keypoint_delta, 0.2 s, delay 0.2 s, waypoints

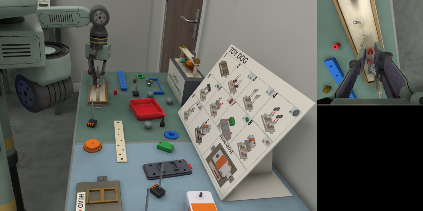R -196 450 1030, -3 100 -3, -100 -2 8, 17. Base. Camera 497, 5 46 89, 100 -10 0

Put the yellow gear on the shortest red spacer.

R521448497505500500495500500 B500500500
